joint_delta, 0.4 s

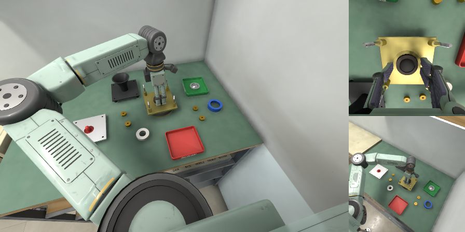R joints -46 103 84 107 76 91 26, 697 -75 72, 0 0 -100, -100 -5 0, 66. Torso joints 597. Base. Head -15 52. Camera 229 -20 520, 60 -16 -79, -26 -96 0

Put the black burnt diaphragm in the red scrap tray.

R501497505503505496498482 B500500500
